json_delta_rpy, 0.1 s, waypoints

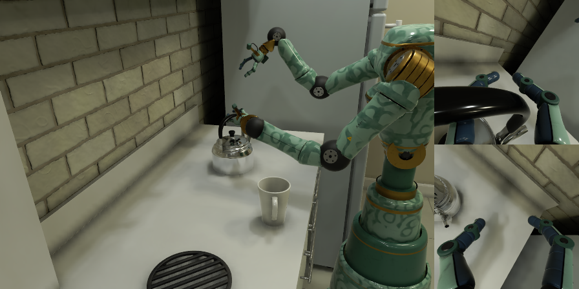R 555 -168 299, 68 21 -71, 58 -74 34, 44, tips 0 -28 96, 0 27 96. L 554 0 185, 68 -73 0, -67 -62 42, 13, tips 0 11 97, 0 -12 97. Camera 199 1107 565, 32 -86 -39, -94 -33 -5

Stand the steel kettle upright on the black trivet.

{"right": {"position": {"x": -0.6, "y": -0.6, "z": 0.5}, "thumb": {"thumb_x": 0.0, "thumb_y": -0.2, "thumb_z": 0.0}, "index": {"index_x": 0.0, "index_y": 0.3, "index_z": 0.0}}, "left": {"position": {"x": 0.0, "y": 0.0, "z": 4.0}, "rotation": {"roll": 5.8, "pitch": -5.2, "yaw": -0.3}, "grip": 0.00, "thumb": {"thumb_x": 0.0, "thumb_y": -7.7, "thumb_z": 0.0}, "index": {"index_x": 0.0, "index_y": 7.6, "index_z": 0.0}}}
